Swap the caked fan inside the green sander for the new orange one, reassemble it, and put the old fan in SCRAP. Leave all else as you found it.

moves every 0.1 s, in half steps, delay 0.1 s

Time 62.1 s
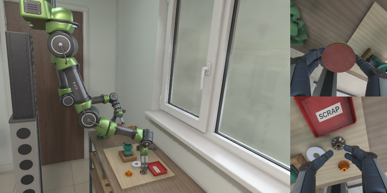C513 R508673517500600500518500402026t500478646i512521646m488522646e430585484 L454647610500600500577500436067t500543645i512459647m488459646e363589582

R408486472
R421494475
R437498480
R458500487
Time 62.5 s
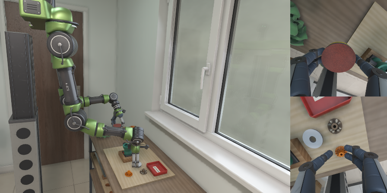C513 R493669513501600500517500401028t500477646i512522647m488522646e414589480 L454647610500600500577500436067t500543645i512459647m488459646e363589582

hold
hold
hold
hold
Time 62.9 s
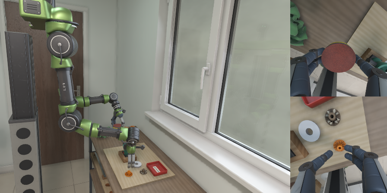C513 R488669511501600500517500401028t500477646i512522647m488522646e409589479 L454647610500600500577500436067t500543645i512459647m488459646e363589582

hold
R493514498
R489528498
R488544497
R492552499
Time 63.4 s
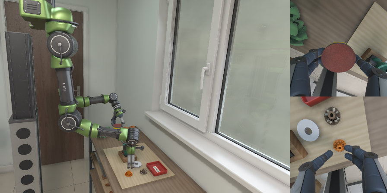C513 R487670511500600500517500401028t500477646i512522647m488522646e409589479 L454647610500600500577500436067t500543645i512459647m488459646e363589582

R496550498
R497542500
R497526500
hold
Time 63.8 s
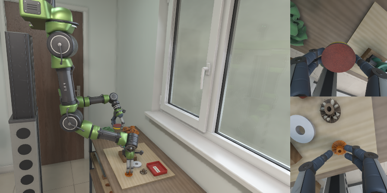C513 R486678511500600500517500401028t500477646i512522647m488522646e411589479 L454647610500600500577500436067t500543645i512459647m488459646e363589582

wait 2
R499500498
hold
Rt500504500i500496500m500496500
Rt500505500i500495500
